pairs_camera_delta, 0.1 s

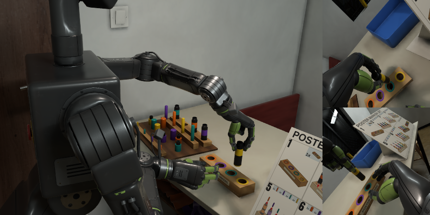R 150 186 1076, 67 3 74, 72 25 -65, 32, tips 15 23 124, 23 70 126, 6 71 125, -10 40 66, -21 39 60. L 250 124 1097, -3 93 36, -96 8 -27, 17, tips 15 -31 125, 24 -62 125, 6 -63 125, -10 -43 56, -22 -42 51. Base. Camera 1405, 2 -93 -36

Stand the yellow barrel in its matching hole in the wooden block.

R: position x=+0 y=+0 z=+0 grip=+1 thumb thumb_x=+0 thumb_y=+0 thumb_z=+0 middle middle_x=+0 middle_y=+0 middle_z=+0 ring ring_x=+0 ring_y=+0 ring_z=+0 little little_x=+0 little_y=+0 little_z=+0 | L: position x=+11 y=+28 z=-24 rotation rx=+0.2 ry=-1.0 rz=-0.4 grip=-15 thumb thumb_x=+2 thumb_y=-11 thumb_z=-3 index index_x=-1 index_y=+6 index_z=-2 middle middle_x=+0 middle_y=+3 middle_z=-1 ring ring_x=+0 ring_y=+0 ring_z=+0 little little_x=+1 little_y=+1 little_z=+1 | base forward=+0 left=+0 turn_left=+0.0
